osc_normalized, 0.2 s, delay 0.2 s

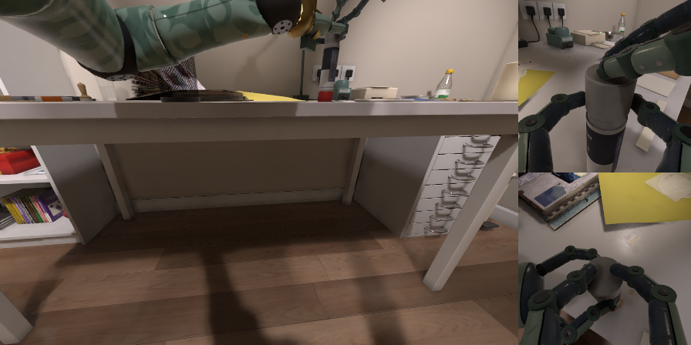R 555 210 901, 18 81 -56, 97 -24 -2, 8, tips 0 -11 96, 0 9 96. L 553 216 871, 99 -12 -5, -12 -99 0, 27, tips 0 22 94, 0 -16 94. Head 39 23. Camera 116 58 755, 72 58 -39, 63 -78 0

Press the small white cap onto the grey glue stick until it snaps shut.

[-0.010, -0.008, 0.052, 0.000, 0.000, 0.000, 1.00, 0.000, 0.028, -0.015, 0.000, -0.048, -0.020, 0.004, 0.000, -0.003, 0.000, 0.000, 0.000, 0.71, 0.000, 0.000, 0.000, 0.000, 0.000, 0.000, 0.000, 0.000]
